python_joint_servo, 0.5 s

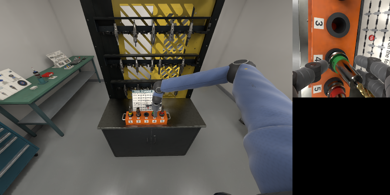R joints 94 37 -114 109 -63 -25 164, 799 -180 141, 37 -3 -93, 93 -8 37, 49, tips 0 -36 177, 15 35 178, -15 35 178. Torso joints 867. Base. Camera 143 -17 845, 78 -10 -62, -13 -99 0
arm.servo_j([1.644, 0.640, -1.990, 1.895, -1.097, -0.430, 2.862])
arm.gripper.move(0.049)
arm.move_thumb(0.000, -0.036, 0.177)
arm.move_index(0.015, 0.035, 0.178)
arm.move_middle(-0.015, 0.035, 0.178)
torso.move(0.867)
base.move(0.000, 0.000, 0.000)

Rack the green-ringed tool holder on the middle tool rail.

arm.servo_j([1.614, 0.645, -1.993, 1.888, -1.067, -0.460, 2.843])
arm.gripper.move(0.048)
arm.move_index(0.015, 0.034, 0.178)
arm.move_middle(-0.015, 0.034, 0.178)
